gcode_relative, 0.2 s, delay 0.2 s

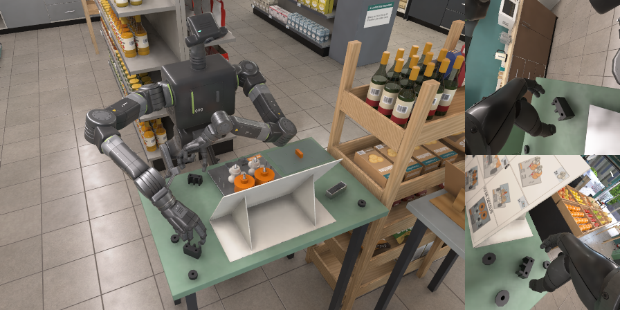R 621 -311 101, 0 0 -100, 81 59 0, 72, tips 15 3 124, 24 90 125, 6 90 125, -10 40 66, -22 39 60. L 300 -167 80, 32 -28 -91, 66 75 0, 72, tips 15 -3 125, 24 -90 126, 6 -90 125, -9 -40 66, -22 -40 59. Base. Camera 1319 -508 992, -70 35 -63, 46 89 -1

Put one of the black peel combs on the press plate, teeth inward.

T1 G91 G1 X-0.1 Y-0.5 Z-1.3 A0.0 B0.0 C0.0 S72.1
